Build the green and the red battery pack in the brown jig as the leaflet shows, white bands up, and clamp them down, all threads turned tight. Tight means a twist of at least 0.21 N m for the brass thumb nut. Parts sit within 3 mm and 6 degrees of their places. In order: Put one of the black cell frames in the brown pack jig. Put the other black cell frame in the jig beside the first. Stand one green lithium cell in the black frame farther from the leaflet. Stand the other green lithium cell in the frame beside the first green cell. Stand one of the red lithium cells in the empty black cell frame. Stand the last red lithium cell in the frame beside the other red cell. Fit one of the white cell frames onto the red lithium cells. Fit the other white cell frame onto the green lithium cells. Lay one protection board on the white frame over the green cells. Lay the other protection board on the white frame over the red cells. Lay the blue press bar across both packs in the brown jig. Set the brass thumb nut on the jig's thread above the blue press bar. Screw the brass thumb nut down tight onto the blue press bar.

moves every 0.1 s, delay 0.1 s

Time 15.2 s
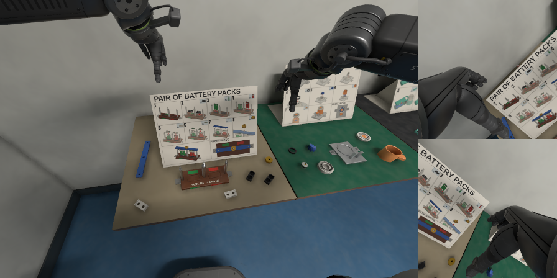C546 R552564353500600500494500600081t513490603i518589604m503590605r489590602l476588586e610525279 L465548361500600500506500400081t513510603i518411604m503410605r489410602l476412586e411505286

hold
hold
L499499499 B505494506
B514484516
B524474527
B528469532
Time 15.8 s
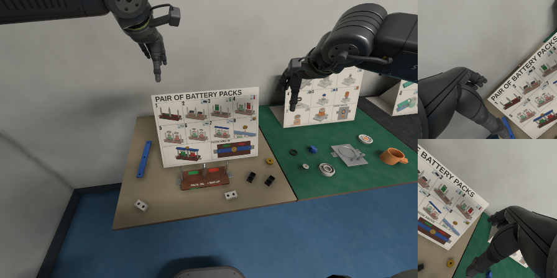C546 R552563354500600500494500600081t513490603i518589604m503590605r489590602l476588586e612525284 L465547362500600500506500400081t513510603i518411604m503410605r489410602l476412586e413505288

B526471529
B517481519
hold
hold
hold
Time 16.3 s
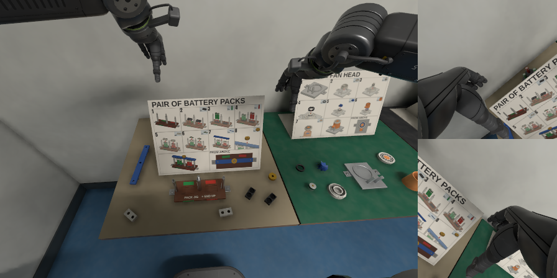C546 R551564352500600499494501600081t513490603i518589604m503590605r489590602l476588586e609524277 L464547360499600500506500400081t513510603i518411604m503410605r489410602l476412586e408504283

hold
hold
hold
hold
hold
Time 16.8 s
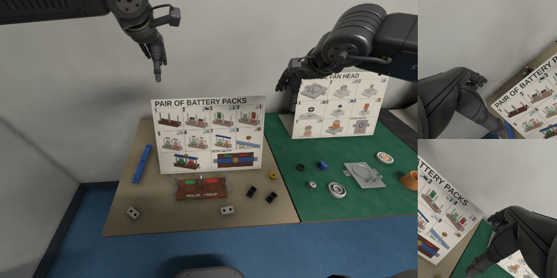C546 R552564353500600499494501600081t513490603i518589604m503590605r489590602l476588586e610525279 L465548361499600499506499400081t513510603i518411604m503410605r489410602l476412586e410505285

hold
hold
hold
hold
hold
